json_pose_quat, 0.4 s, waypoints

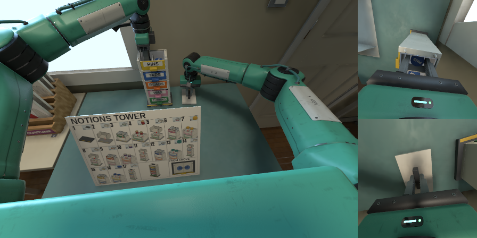R 709 -131 26, 1 0 -100, 9 100 0, 13. L 700 72 257, -2 0 -100, 100 0 -2, 39. Base. Head -6 54. Camera 129 -8 586, 58 -6 -81, -11 -99 0
{"right": {"position": [0.709, -0.131, 0.026], "rotation": [0.003, 0.047, 0.999, 0.002], "gripper": 0.013}, "left": {"position": [0.700, 0.072, 0.257], "rotation": [0.007, -0.706, -0.708, 0.006], "gripper": 0.039}, "base": [0.000, 0.000, 0.000], "head": [-0.105, 0.944]}

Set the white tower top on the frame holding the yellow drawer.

{"right": {"position": [0.709, -0.131, 0.040], "gripper": 0.007}, "left": {"position": [0.700, 0.072, 0.273], "gripper": 0.040}, "head": [-0.104, 0.944]}
